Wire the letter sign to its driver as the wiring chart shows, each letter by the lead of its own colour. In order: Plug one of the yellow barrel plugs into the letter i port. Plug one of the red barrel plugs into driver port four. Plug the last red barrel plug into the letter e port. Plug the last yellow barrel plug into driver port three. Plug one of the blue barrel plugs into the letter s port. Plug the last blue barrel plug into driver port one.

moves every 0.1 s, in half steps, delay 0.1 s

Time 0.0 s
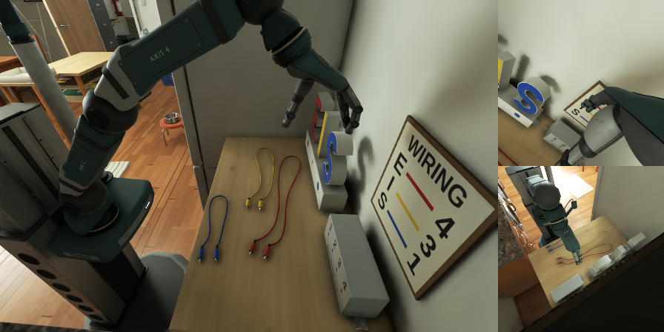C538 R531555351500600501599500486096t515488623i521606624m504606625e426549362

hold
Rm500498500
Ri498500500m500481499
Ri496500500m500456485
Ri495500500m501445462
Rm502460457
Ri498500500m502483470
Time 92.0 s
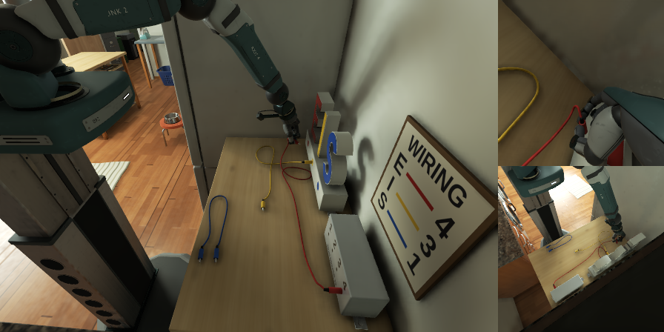C538 R541625442524590463541526588000t517535605i520555608m506545563e468504407

R501504506482470504500
R501506504482470504500
R502510504484468504500
R506516503484470504500
R520512501488480504500
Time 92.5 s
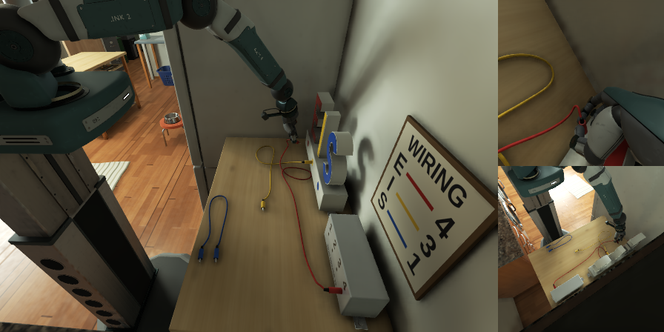C538 R542626443532584456516541590000t517535605i520555608m506545563e468509409

R532506498494490501500t502510496i500489494
R524502497t502509496i500490494
hold
Ri496493495
Rt501509496i497494497
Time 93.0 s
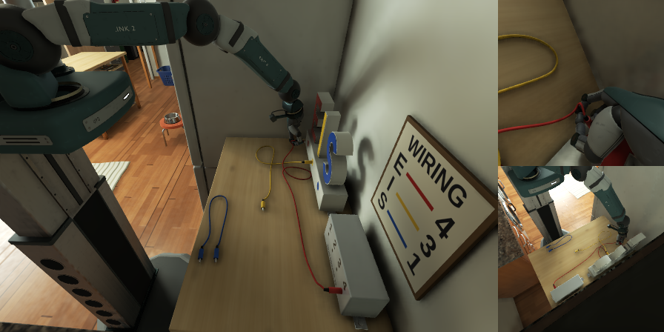C538 R547628443536581455504548588000t518539604i524550605m506545563e469517409

Rt500501503i497499502m500499511
Rt500501503i500498501
Rt500503502i500497500
Rt501504500m500500503
Rt501505499
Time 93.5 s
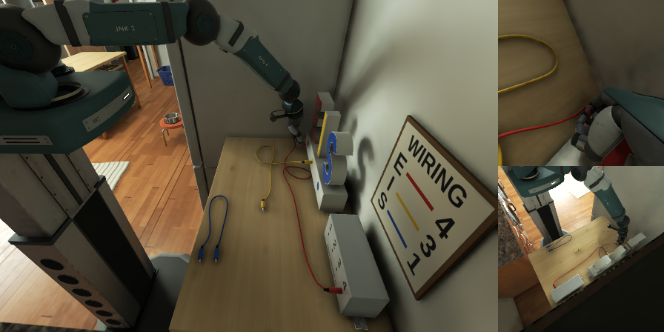C538 R547628443536581455504547588000t517539607i519550608m506544573e469517409

Rt501506499
hold
Rt501506499
Rt502506496i502494496
Rt503515489i503486489m500500497
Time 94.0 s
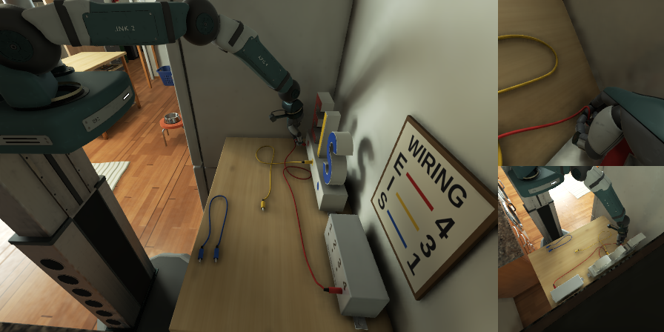C538 R547628443536581455504547588000t516542608i519552609m506543574e469517409

Rt505522483i505480482
Rt505522483i504479482m500500497
Rm500500497
Rm500500497
Rm500500497
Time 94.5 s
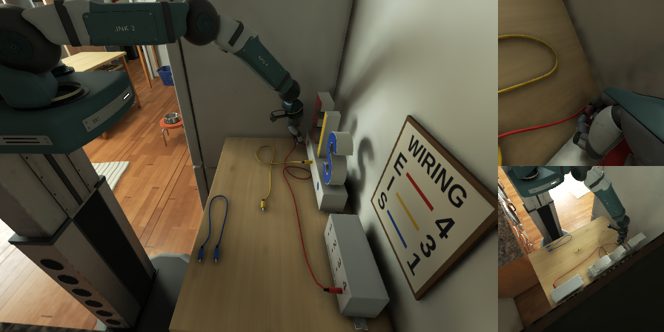C538 R547628443536581455504547588000t516543607i519551608m506543570e469517409

Rm500500497
Rm500500497
Rm500500497
Rm500500497
Rm500501498
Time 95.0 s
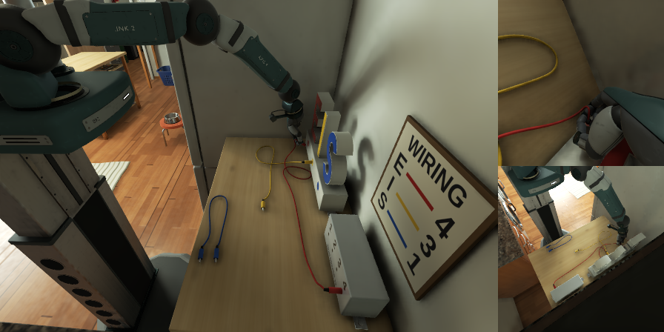C538 R547628443536581455504547588000t516543607i519551608m507544565e469517409

hold
Rm500501499
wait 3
R490502499507510495500
R480504501515520492500
R480504501513518492500
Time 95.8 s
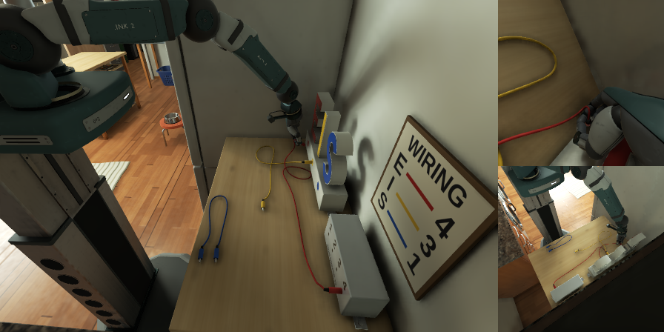C538 R546629443536582456510544589000t516543607i519551608m507545563e469515409

hold
hold
hold
hold
hold
hold
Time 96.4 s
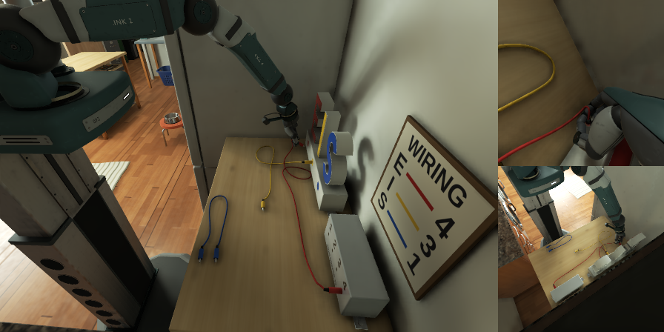C538 R544629443535583457516540590000t516543607i519551608m507545563e468512409

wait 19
R498500500502502500500
R488502500508510497500
R475504497515518492500
R471506496519522491500
R469508496519522491500
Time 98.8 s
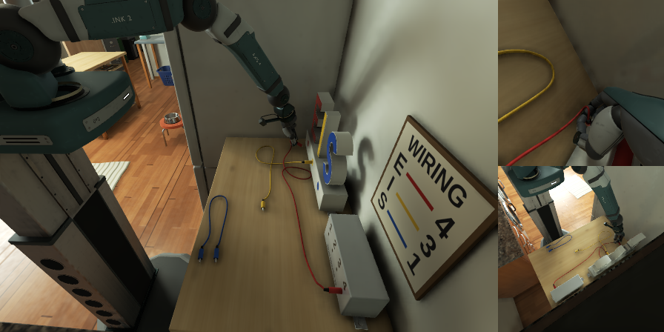C538 R541630443535585460523534591000t516543607i519551608m507545563e468509409

R469510498521522491500
R471510498521522491500
R469514496521520493500
R469514496521520493500
R473514497521518493500
